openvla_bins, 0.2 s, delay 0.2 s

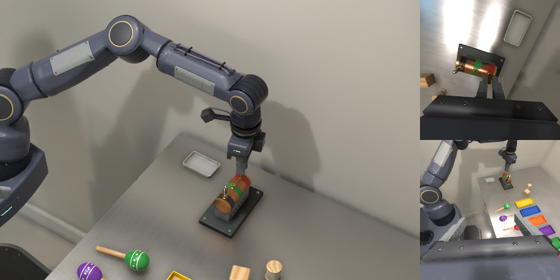R -412 66 1283, 53 14 84, 71 46 -53, 110. L 75 62 1635, -2 71 71, 32 -66 68, 10. Camera 1320, 2 -70 -71

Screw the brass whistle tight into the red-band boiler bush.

128 128 128 128 128 128 255 128 128 128 128 135 136 10
